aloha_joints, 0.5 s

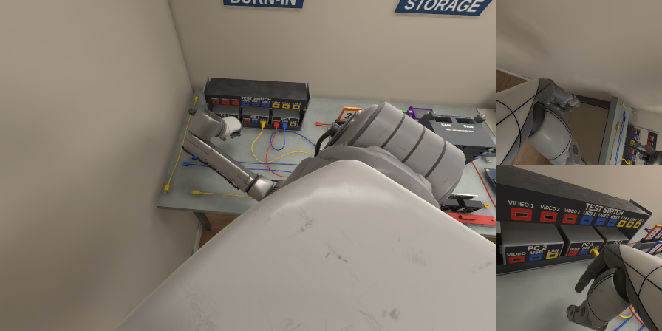R joints 10 7 -6 96 -32 -103 102, 537 -393 86, 21 -4 -98, -13 -99 1, 12, tips 15 30 134, 17 70 135, 7 47 80, -11 43 71. L joints -34 56 -51 109 27 28 119, 206 228 51, 33 -93 15, -67 -11 74, 104, tips 9 10 133, 25 -112 135, 6 -113 135, -11 -113 131. Torso joints 911. Base. Head -47 59. Camera 99 -48 751, 36 -38 -85, -73 -69 0
[-0.592, 0.971, -0.885, 1.902, 0.473, 0.488, 2.073, 1.00, 0.009, 0.010, 0.133, 0.025, -0.112, 0.135, 0.006, -0.113, 0.135, -0.011, -0.113, 0.131, 0.176, 0.120, -0.105, 1.678, -0.560, -1.791, 1.774, 0.12, 0.015, 0.030, 0.134, 0.017, 0.070, 0.135, 0.007, 0.047, 0.080, -0.011, 0.043, 0.071, 0.911, 0.000, 0.000, 0.000, -0.814, 1.022]

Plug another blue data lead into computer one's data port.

[-0.592, 0.970, -0.885, 1.901, 0.473, 0.488, 2.073, 1.00, 0.009, 0.010, 0.133, 0.025, -0.112, 0.135, 0.006, -0.113, 0.135, -0.011, -0.113, 0.131, 0.159, 0.200, -0.296, 1.729, -0.424, -1.676, 1.651, 0.12, 0.016, 0.030, 0.134, 0.017, 0.070, 0.135, 0.007, 0.047, 0.080, -0.011, 0.043, 0.071, 0.911, 0.000, 0.000, 0.000, -0.814, 1.022]
